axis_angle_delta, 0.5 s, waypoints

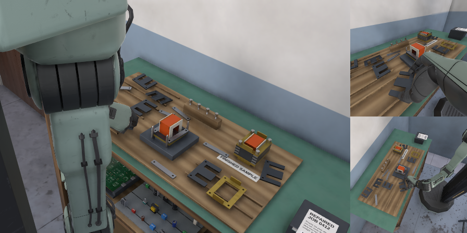R 453 279 67, 48 35 -80, 50 -86 -7, 47, tips 20 12 149, 20 100 150, 8 54 76, -13 52 67. Base. Camera -172 -339 744, 68 44 -59, 59 -80 9

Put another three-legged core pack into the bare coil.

position: 0.5 -0.4 8.0; rotation: 0.09 -0.20 0.98 1.3; gripper: 3.1; thumb: 0.1 2.9 -0.4; index: 0.3 -2.9 -0.4; middle: 0.0 -0.1 0.1; ring: 0.0 0.0 0.0
